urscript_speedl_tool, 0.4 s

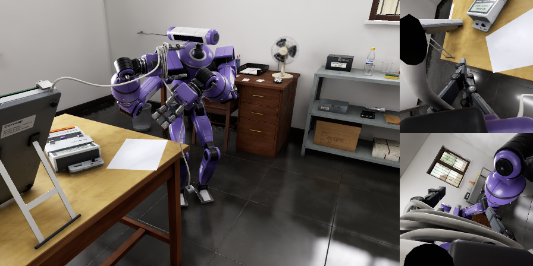R -75 216 1263, 89 -4 46, 14 97 -19, 103. L -145 403 1046, -69 56 -45, -3 60 80, 0. Camera 1376, 0 40 92, 100 -1 0

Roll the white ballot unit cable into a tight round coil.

speedl(in_tool([0.019, -0.013, -0.005, 0.08, 0.08, -0.01]), a=5) # right
rq_move(48) # right
speedl(in_tool([0.015, 0.023, 0.005, 0.02, 0.14, -0.21]), a=5) # left
rq_move(255) # left
